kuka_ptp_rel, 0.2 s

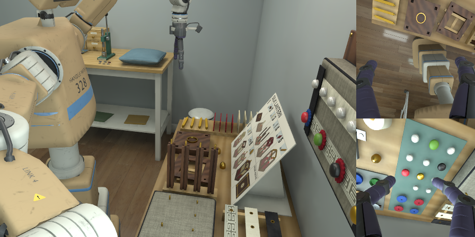R joints 124 87 -137 44 -76 17 -38, 221 -741 135, 15 1 -99, 5 100 2, 61, tips 0 -42 146, 0 36 147. L joints 141 5 -135 76 -67 57 -118, 434 186 380, 0 0 -100, 0 -100 0, 126, tips 0 75 146, 0 -74 147. Torso joints 595. Base. Camera 257 -926 668, 15 89 -43, 99 -15 3

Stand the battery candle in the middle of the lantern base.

R: PTP_REL {A1 -22.38, A2 -2.74, A3 2.67, A4 -14.77, A5 10.14, A6 21.23, A7 -4.61}
R: GRIP(55.7)
R: SET_thumb({thumb_x 0.0, thumb_y 0.0, thumb_z -1.0})
R: SET_index({index_x 0.0, index_y -5.3, index_z -1.0})
L: PTP_REL {A1 -0.32, A2 0.22, A3 0.20, A4 0.25, A5 0.11, A6 -0.47, A7 0.23}
SET_torso({t1 2.2})
